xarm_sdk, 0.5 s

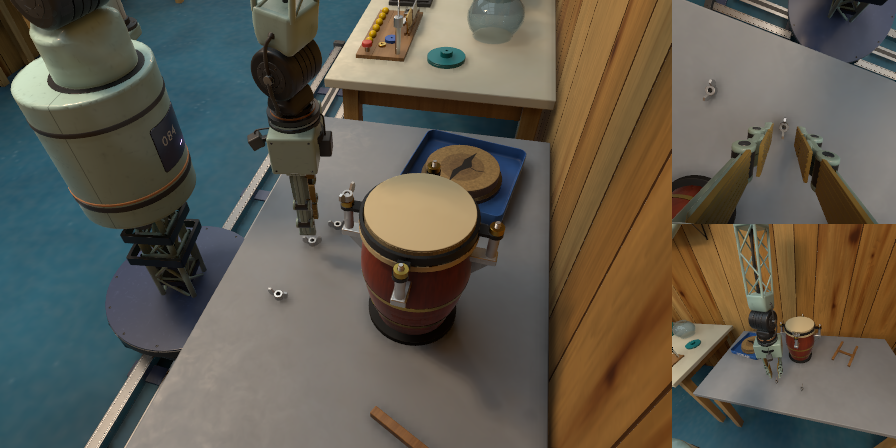R 486 -180 762, -1 0 -100, -4 100 0, 36. Base. Camera 678 -870 1470, -13 68 -72, 99 13 -7
arm.set_servo_cartesian([485.8, -180.3, 761.6, 179.9, -0.4, -177.6])
arm.set_gripper_position(174)
base.move(0.0, 0.0, 0.0)

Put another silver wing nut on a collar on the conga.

arm.set_servo_cartesian([486.2, -180.1, 744.0, 180.0, -0.2, -176.0])
base.move(0.1, 0.1, 0.0)
